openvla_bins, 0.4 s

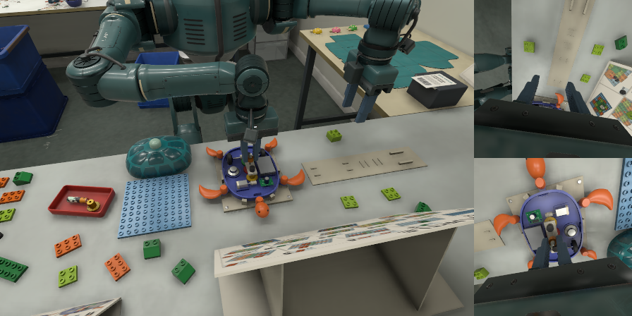R 32 -6 624, 2 71 71, -98 14 -11, 15. L 274 -114 599, 1 70 71, 18 70 -69, 53. Base. Camera 1316, -2 -71 -71

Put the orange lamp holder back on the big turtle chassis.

128 135 136 128 128 128 0 128 128 128 128 128 128 123 128 128 128
